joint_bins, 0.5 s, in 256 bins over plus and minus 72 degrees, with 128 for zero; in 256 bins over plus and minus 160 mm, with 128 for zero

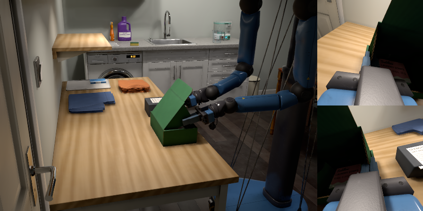R joints -30 -8 91 -74 -33 82, 553 -74 107, 97 -4 -25, -5 -100 -3, 6. L joints -18 -12 95 -68 -21 73, 555 140 108, 97 3 -24, 4 -100 3, 6. Torso joints 735. Base. Camera 983 1282 626, -24 -91 -34, -97 25 1

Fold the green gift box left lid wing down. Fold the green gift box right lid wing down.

130 127 125 116 133 137 0 130 127 125 109 134 144 1 128 128 128 128
